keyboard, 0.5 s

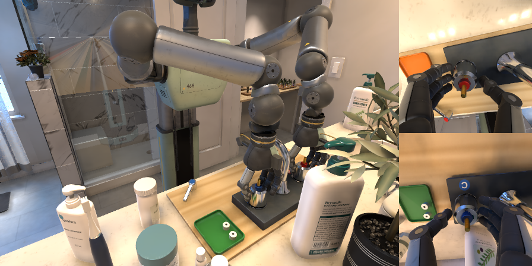R 153 383 457, 2 100 0, 85 -2 53, 51, tips 0 -35 145, 23 33 147, 0 34 147, -23 34 147. L 326 381 566, 2 100 1, -96 3 -28, 51, tips 0 35 145, 23 -33 146, 0 -34 146, -23 -33 147. Base. Camera 467, -1 41 91, 100 1 0

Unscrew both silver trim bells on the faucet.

R> w2 e42 L> d1 w1 e41 j1
